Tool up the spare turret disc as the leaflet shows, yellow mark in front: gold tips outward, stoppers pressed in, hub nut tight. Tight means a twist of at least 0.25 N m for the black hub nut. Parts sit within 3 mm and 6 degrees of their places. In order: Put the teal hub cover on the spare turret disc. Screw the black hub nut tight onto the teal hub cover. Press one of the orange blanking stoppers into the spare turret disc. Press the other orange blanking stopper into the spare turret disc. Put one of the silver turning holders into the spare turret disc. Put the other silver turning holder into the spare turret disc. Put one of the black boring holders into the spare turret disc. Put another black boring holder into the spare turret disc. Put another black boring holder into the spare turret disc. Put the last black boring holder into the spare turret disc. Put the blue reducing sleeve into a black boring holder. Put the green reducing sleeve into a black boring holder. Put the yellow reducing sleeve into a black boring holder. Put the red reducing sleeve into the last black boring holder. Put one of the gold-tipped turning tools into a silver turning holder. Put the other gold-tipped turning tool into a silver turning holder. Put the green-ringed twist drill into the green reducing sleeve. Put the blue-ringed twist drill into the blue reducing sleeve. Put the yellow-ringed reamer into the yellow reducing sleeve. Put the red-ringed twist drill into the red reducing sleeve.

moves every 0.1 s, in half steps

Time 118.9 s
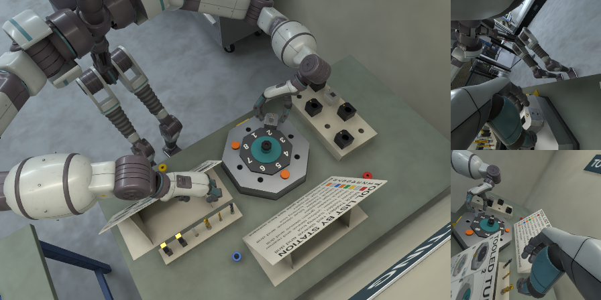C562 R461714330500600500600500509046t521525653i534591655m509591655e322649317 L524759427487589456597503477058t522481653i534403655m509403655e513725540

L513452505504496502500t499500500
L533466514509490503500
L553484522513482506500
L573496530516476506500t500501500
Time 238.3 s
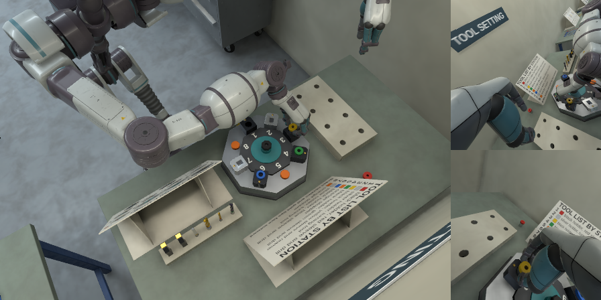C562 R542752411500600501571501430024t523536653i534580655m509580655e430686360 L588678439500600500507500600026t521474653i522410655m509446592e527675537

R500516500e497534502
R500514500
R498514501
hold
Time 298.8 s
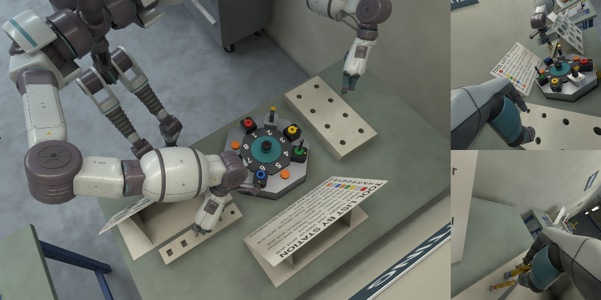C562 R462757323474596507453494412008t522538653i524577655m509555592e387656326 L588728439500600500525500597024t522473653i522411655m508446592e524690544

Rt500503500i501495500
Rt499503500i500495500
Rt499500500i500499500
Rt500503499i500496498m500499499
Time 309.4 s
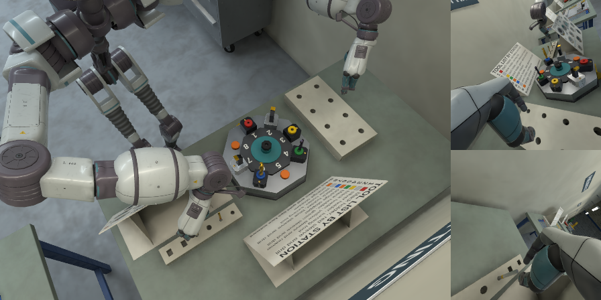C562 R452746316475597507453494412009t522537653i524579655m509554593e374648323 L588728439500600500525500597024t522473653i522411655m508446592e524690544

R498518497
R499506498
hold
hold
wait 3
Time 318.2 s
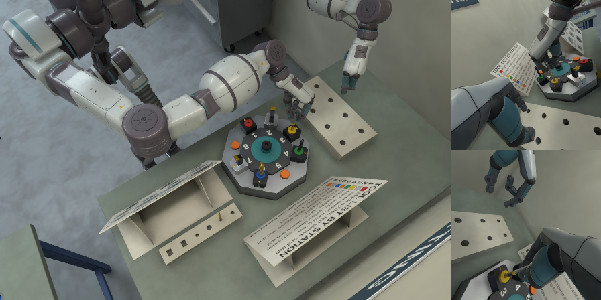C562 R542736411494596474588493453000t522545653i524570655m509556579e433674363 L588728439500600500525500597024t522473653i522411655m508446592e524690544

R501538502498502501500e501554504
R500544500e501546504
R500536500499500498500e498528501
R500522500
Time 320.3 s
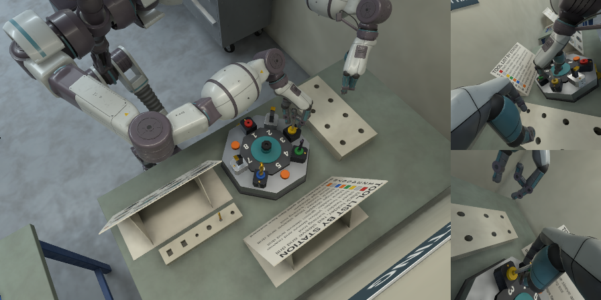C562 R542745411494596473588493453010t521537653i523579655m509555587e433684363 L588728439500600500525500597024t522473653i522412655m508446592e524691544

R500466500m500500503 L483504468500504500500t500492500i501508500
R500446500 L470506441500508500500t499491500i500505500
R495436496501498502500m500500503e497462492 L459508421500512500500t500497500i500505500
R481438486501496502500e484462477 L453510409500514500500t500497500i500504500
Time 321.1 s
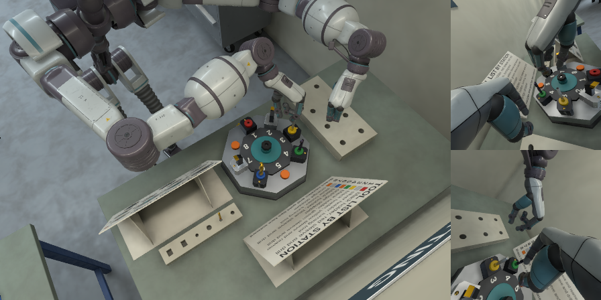C562 R530724403495597476591494459010t521537653i523579655m509555593e422673350 L572732407499600500541501591006t522461653i524424654m508446592e528695522

R414458444508488504500e413486421 L445512404498514501500t500501501i500498501m500500501e504512423
R414456444507488503500e409486426 L444508405498514501500i500498500e500510425
R415456446507488503500e407488430 L441510409498516501500e497510425
R415458446509488503500e404488437 L435514411498516501500e495512428
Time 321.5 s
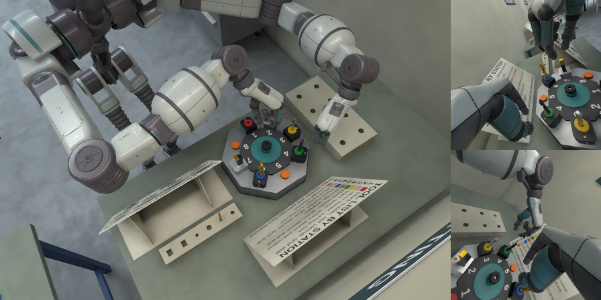C562 R512715392496598480594497467010t521537653i523579655m509555593e403671334 L559734386498600499551502586008t522462654i524422655m508446593e528698505

R416456443509488503500e400488442 L432510413498514501500
R414456444507486503500e401490449 L427510419498514501500
R415456446507486503500e396490452 L424510423498516501500
R415456446508488502500e392490457 L419510427497516499500
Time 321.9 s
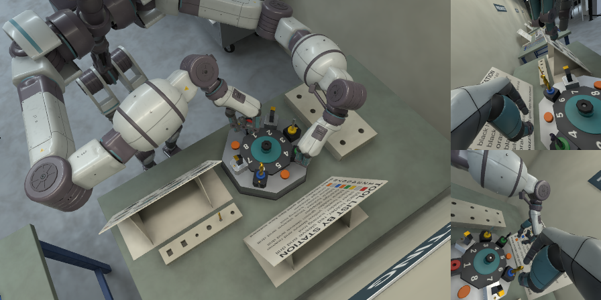C562 R494706381497599484597499477010t521537653i523579655m509555593e381668323 L544737369497600499560503580008t522462654i524422655m508446593e526700490

R417456445508488502500e392488464 L417510430497516499500
R414458444507486503500 L413512435500516500500
R414456444507486503500 L408510439498514501500
R414456444508488502500 L404510444498514501500
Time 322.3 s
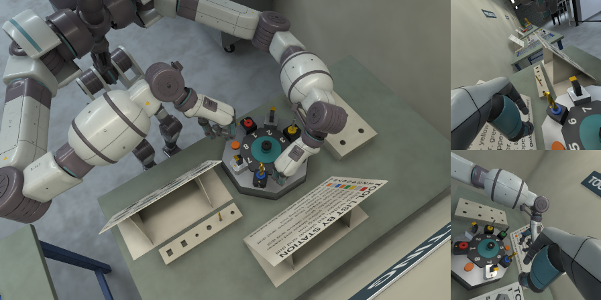C562 R476696370498599488599500487010t521537653i523579655m509555593e357667316 L525739354497600498569503572008t522462654i524422655m508446593e522702478

R417456445508488502500 L405510448498516501500e482512452
R415458446508486502500 L403510452498516501500e482510452
R415458446508486502500 L401510453498514501500e480512453
R416456443507488500500 L399512454498514501500e478512452
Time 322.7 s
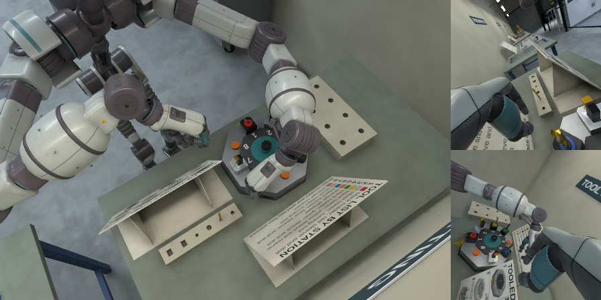C562 R458687358499600493600501496010t521537653i523579655m509555593e334667314 L504741344496600498577504564008t522462654i524422655m508446593e518705468

R416456443507488500500 L401510453498514501500e475512449
R417458445506488501500 L401510456498514501500e472512447
R421462447506488501500 L403512457498514501500e470512445
R435470457506490501500 L417512462498514501500e472510451
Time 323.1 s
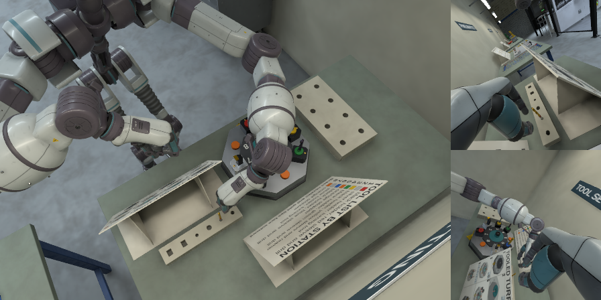C562 R441678347500600497600500505010t521537653i523579655m509555593e313666316 L483743334496600497583505556008t522462654i524422655m508446593e512707457

R451486466506492501500 L435520471499510503500e476512461
R472504480 L462524482498506501500
R489516491503498501500 L483526492
R498516497501498502500 L496520498
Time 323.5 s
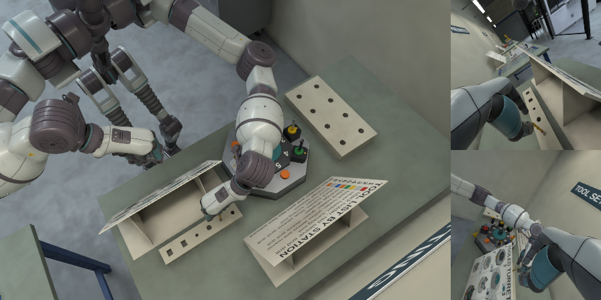C562 R433678343501600500600499509010t521537653i523579655m509555593e305668318 L473748330495600497586506551008t522462654i524422655m508446593e508710451

hold
hold
hold
hold
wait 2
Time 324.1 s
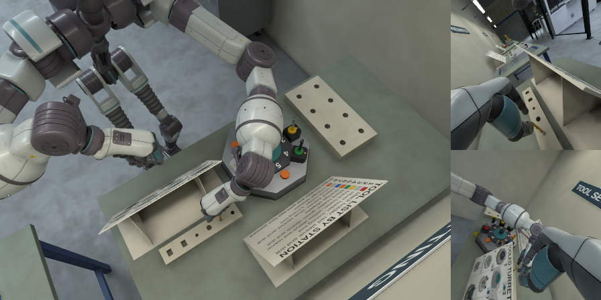C562 R433679342500600500600500510010t521537653i523579655m509555593e305668318 L473749330495600497586506551008t522462654i524422655m508446593e508710451

L501516502501500502500
L501532502
L499548503
L500552500
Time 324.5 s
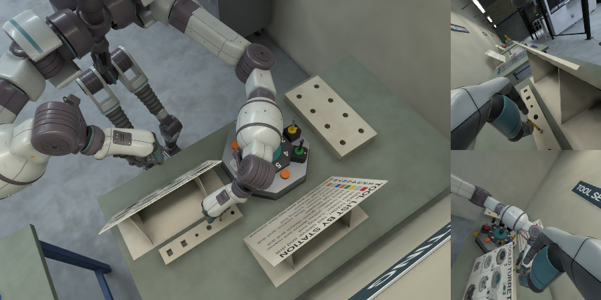C562 R433679342500600500600500510010t521537653i523579655m509555593e305668318 L473755330494600497586506551008t522462654i524422655m508446593e507713452

L500544500
L500528500
hold
L500504500
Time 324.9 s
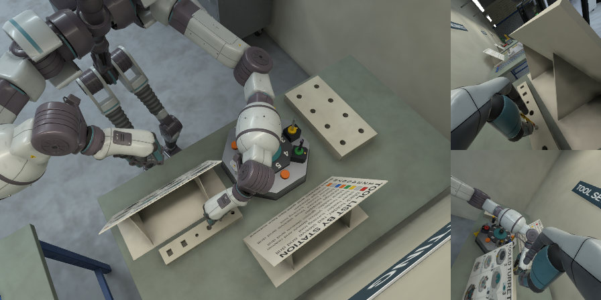C562 R433679342500600500600500510010t521537653i523579655m509555593e305668318 L473762330494600497586506551008t522462654i524422655m508446593e506717452

hold
hold
Lt500497500i500501500
Lt500494500i500504500
Li500504500
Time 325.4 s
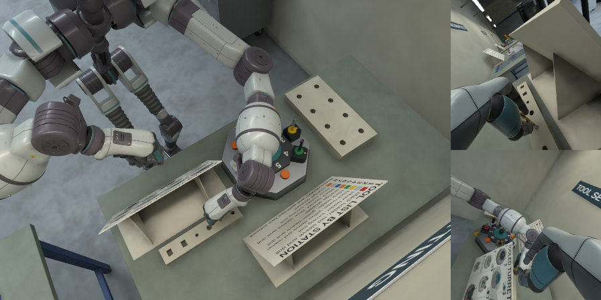C562 R433679342500600500600500510010t521537653i523579655m509555593e305668318 L473762330494600497586506551005t522460654i524423655m508446593e506717452

Lt499494499i500505500
Lt500495499i501505500
Lt500495500i501505500
Li501505500
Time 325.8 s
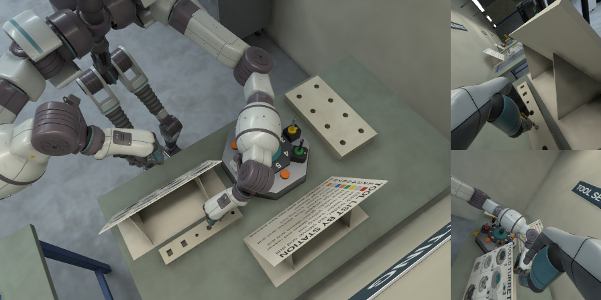C562 R433679342500600500600500510010t521537653i523579655m509555593e305668318 L473762330494600497586506551000t521454653i524428655m508446593e506717452

Lt500499499i500502499
Lt501496498i501505498m500500498
Lt501492497i501508497m500501496
L500498500
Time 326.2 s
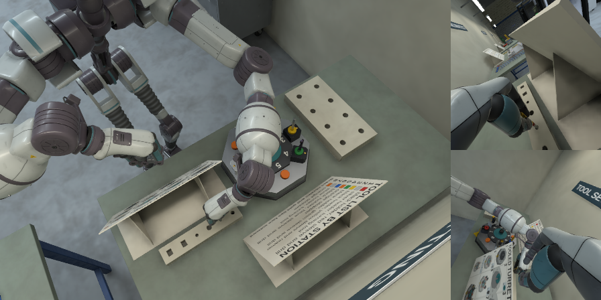C562 R433679342500600500600500510010t521537653i523579655m509555593e305668318 L473762330494600497586506551000t522453653i525430655m508446591e506717452

L500482500t501492497i501508497m501500496
L500464500m501500496e508478497
L498446501m500500496e511468495
L498434501t501492498m500500496e511466495
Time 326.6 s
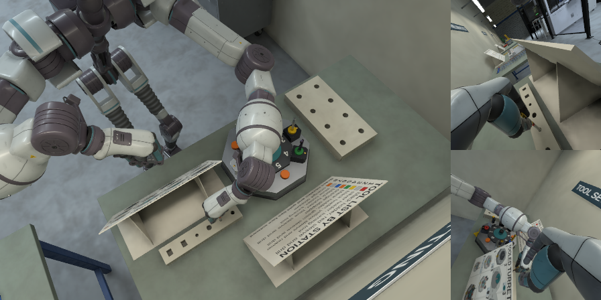C562 R433679342500600500600500510010t521537653i523579655m509555593e305668318 L473755330494600497586506551000t521453652i524430654m509446585e507713452

L500414500e512460492
L501400502m500500496e513454491
L503392505e513448491
L506394513503500501500e514448496
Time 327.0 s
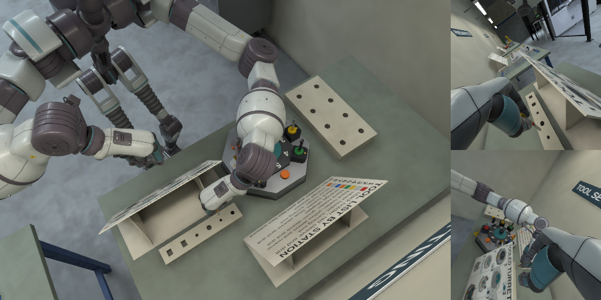C562 R433679342500600500600500510010t521537653i523579655m509555593e305668318 L473735330494600497586506551000t521453653i524430654m509446581e510704451

L516402528m500499498e521454513
L530422548e527466533
L543446568e534482557
L553470582e537494574
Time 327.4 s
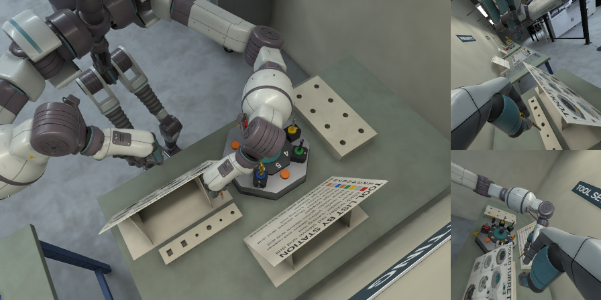C562 R433679342500600500600500510010t521537653i523579655m509555593e305668318 L479717340495600497586506551000t521453653i524430654m509445579e516696457

L557496592e536508586
L556506595500502500500e532512591
L550512596e528516595
L547516599e523514598
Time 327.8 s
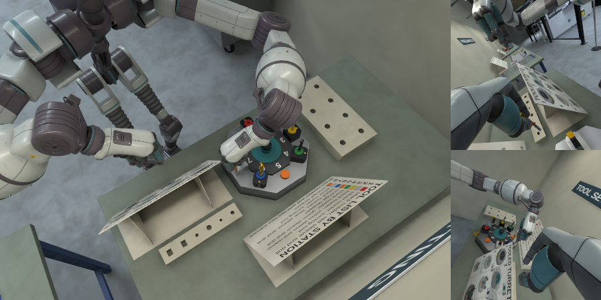C562 R433679342500600500600500510010t521537653i523579655m509555593e305668318 L491717360495600497586506551000t521453653i524430654m509445579e523698477

L539516601e519512600
L534514605e516510603
L526518608e511512606
L519514608e506506606
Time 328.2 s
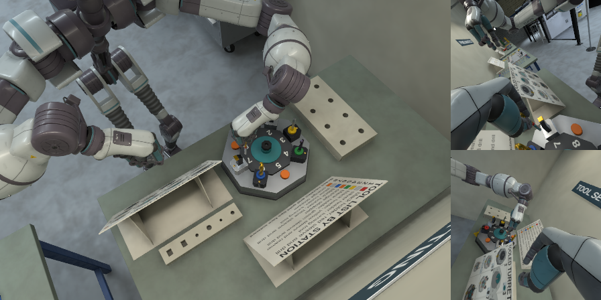C562 R433679342500600500600500510010t521537653i523579655m509555593e305668318 L498720382495600497586506551000t521453653i525430654m509445579e527700499

L512514608e502504610
L506514609e497500610
L504514610e493496611
L504518606e489494609
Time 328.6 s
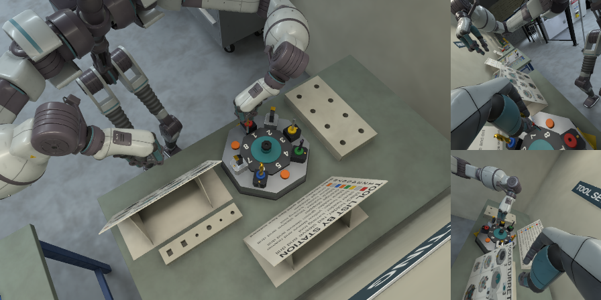C562 R433679342500600500600500510010t521537653i523579655m509555593e305668318 L500723405495600497586506551000t521453653i525430654m509445579e526700523

L505526586e485496592
L504536563
L502542535
L500540514t502494498i500504499m500499499
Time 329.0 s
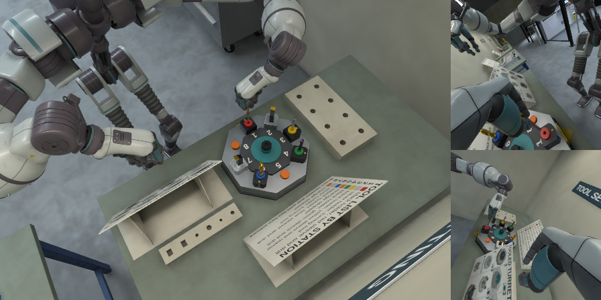C562 R433679343500600500600500510010t521537653i523579655m509555593e305668318 L501730419495600497586506551000t521453653i525430654m509445579e523700539

L499522503t502497499i500502500m500499501
Lm500500503
Lm500501504
hold
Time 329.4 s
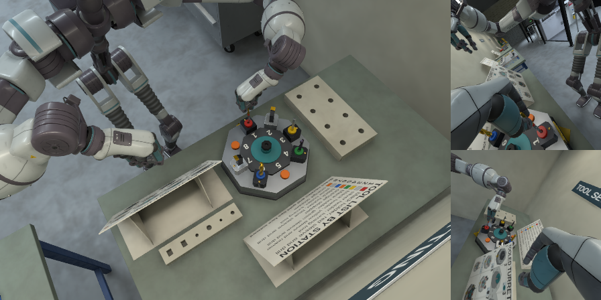C562 R433679342500600500600500510010t521537653i523579655m509555593e305668318 L501732420495600498586506551000t522453653i524429655m509445582e523701539

hold
hold
hold
Li501504499m500500501
hold
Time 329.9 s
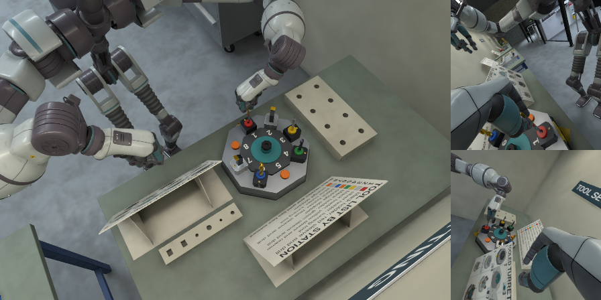C562 R433679342500600500600500510010t521537653i523579655m509555593e305668318 L501732420495600498586506551000t522453653i524429655m509445583e523701539

Lt501496499
Lt500496499m500500499
hold
hold
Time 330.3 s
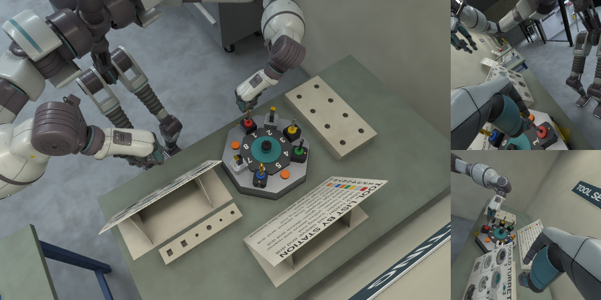C562 R433679342500600500600500510010t521537653i523579655m509555593e305668318 L501732420495600498586506551000t522453653i525429655m509445583e523701539

hold
hold
L503502501496500505500
L506504501494500509500
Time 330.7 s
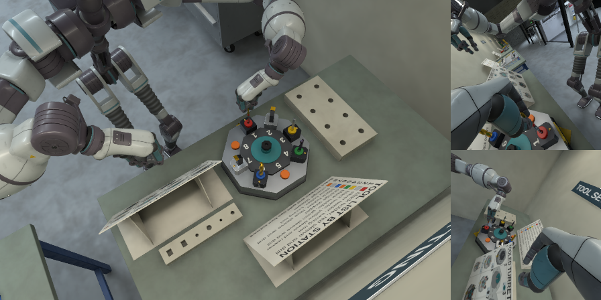C562 R433679342500600500600500510010t521537653i523579655m509555593e305668318 L501733420492600496586509550000t522453653i525429655m509445582e523701540

L506506501494500509500
L504504502496500505500
L501506502
L500508500
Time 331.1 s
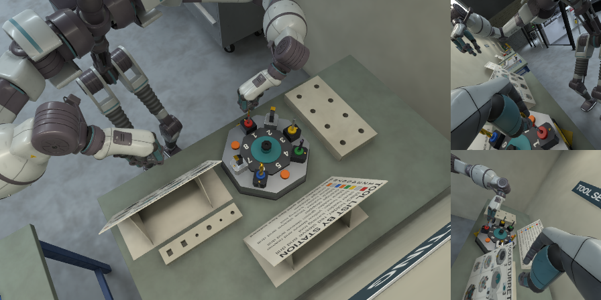C562 R433679342500600500600500510010t521537653i523579655m509555593e305668318 L501734420489599494586513550000t522453653i525429655m509445582e522702541

L499510498
L499510498
L500506500
hold
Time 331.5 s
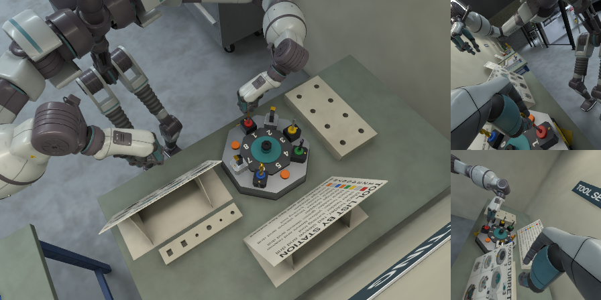C562 R433679342500600500600500510010t521537653i523579655m509555593e305668318 L501736420489599494586513550000t522453653i525429655m509445582e522703541

hold
L500500500
L500502500
L500512500
L500524500
L500536500
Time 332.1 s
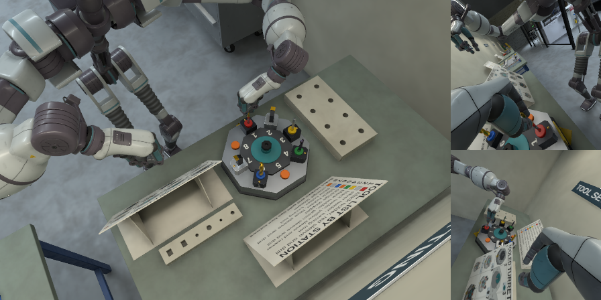C562 R433679342500600500600500510010t521537653i523579655m509555593e305668318 L501738420489599494586513550000t522453653i525429655m509445582e521704542

L500542500e497508507
L500536500
L500524500
L500510500
